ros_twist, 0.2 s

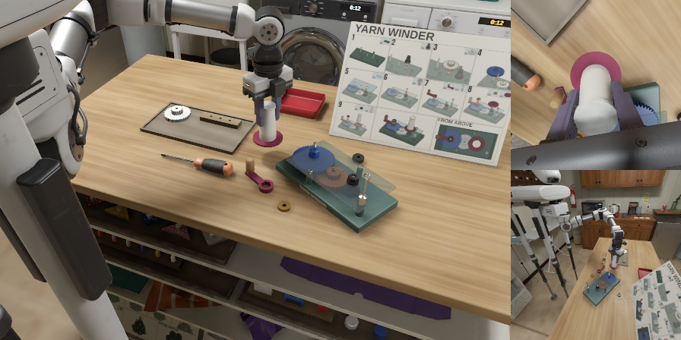R 721 -161 935, 0 0 -100, 86 -52 0, 36. Base. Camera -60 -451 1470, 71 29 -64, 37 -93 -1

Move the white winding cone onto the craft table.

twist: {linear: {x: 0.003, y: 0.008, z: -0.038}, angular: {x: 0.00, y: 0.00, z: 0.00}}
gripper: {position: 0.029}
cmd_vel: {linear: {x: 0.000, y: 0.000}, angular: {z: 0.00}}
